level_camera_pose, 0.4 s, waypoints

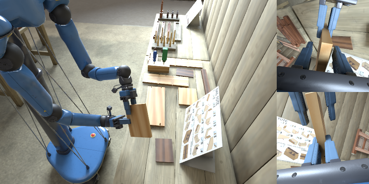R -52 822 615, 79 -50 -36, -59 -43 -68, 15. L -42 769 641, 18 75 -64, 59 44 68, 46. Base. Camera 993, 0 69 72, 100 1 0
R487705404579450464441457432015 L490692410518575436559544568046 B500500500

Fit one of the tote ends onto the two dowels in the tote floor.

R487705404578449464441457432000 L490692410518575436559544568006
